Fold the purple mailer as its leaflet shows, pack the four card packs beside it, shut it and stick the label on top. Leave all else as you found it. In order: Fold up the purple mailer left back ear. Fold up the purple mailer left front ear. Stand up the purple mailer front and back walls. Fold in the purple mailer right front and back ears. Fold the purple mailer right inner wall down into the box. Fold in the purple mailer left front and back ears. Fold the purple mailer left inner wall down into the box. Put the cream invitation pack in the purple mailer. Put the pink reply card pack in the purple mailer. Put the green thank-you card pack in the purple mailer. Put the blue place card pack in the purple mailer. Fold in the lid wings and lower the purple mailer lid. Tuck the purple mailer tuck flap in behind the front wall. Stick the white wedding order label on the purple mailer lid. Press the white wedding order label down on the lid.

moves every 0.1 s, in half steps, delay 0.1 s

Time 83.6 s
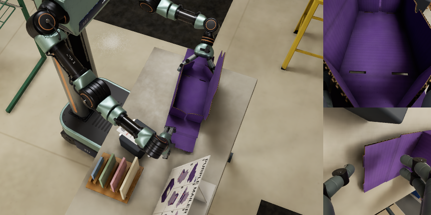C558 R492926468523583551516445582072t500455645i512544647m488544647e420863491 L525926552469549419405480524126t500586638i512415639m488423645e473888636

R508506532
R508498532
R505498529
R502498520t500500501
hold
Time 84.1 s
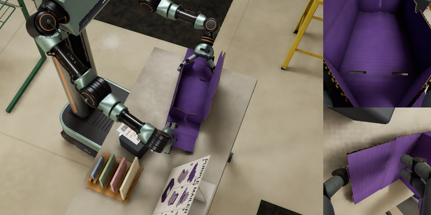C558 R494928475523584550516446583074t500453645i512544647m488545647e420867496 L525926552468549419405480525126t500586638i512415639m488423645e473888636

hold
hold
R520494511494500513500t500501500i500492489m500492490 L494504500498500493500
R535486520490500524500i500488484m500488485 L491508501497500484500
R533462532492498518500t500501500i500490486m500489486 L489510501494500481500
R516444535493498508500i500491493m500491492 L491512503494500481500
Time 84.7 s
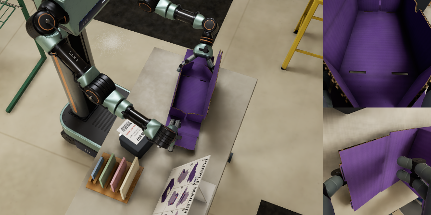C558 R499926478513588546521452585064t500452646i512533635m488534636e428861498 L524927552472550418404488525126t500586638i512415639m488423645e470890638

R508440539492500504500t500508500i500501504m500501504 L487510502496500482500
R508440545493500502500t500520498i500497504m500497505 L487510502497502484500
R511446550496500501500t500530495i500491501m500491502 L493506502497502491500
R514454558497500501500t500527493i500487497m500487497
R515462562497500501500t500516495m500490497 L498500499
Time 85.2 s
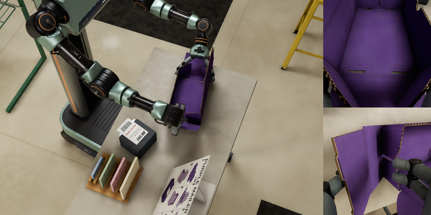C558 R502912487511590541522457588041t500469644i512527635m488528636e428867506 L523929553479550416403502525126t500586638i512415639m488422645e466891640

R514466564498500499500t500509491i500486490m500486489
R513474568502500494500t500505488i500492498m500492497
R514482570504498493500t500495489i500504500m500504499
R516494566504498495500t500484491i500515502m500515502
R513500557504500495500t500483495i500514501m500514501
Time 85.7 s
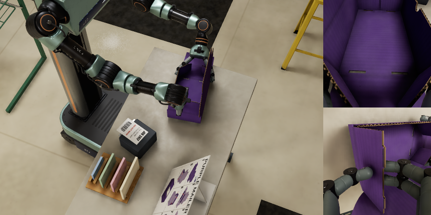C558 R507905507514590541521457588017t500482629i512516630m488516630e431871520 L523929553479550416403502525126t500586638i512415639m488422645e466891640

R494488506503500491500t500487497i500508500m500508500
R475474449503500484500t500493500
R467476417503500486500t500497502
R467484409503500492500t500500503
R471494410504498499500t500503503
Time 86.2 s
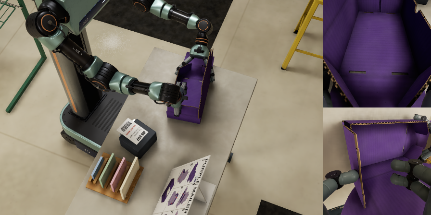C558 R504901500522587543516453587045t500465627i512527630m488527630e425873511 L523929553479550416403502526126t500586639i512415639m488423645e466891640

R474502409t500505502
R475504410504500501500t500506501
R477504418504500501500
R484502448
hold
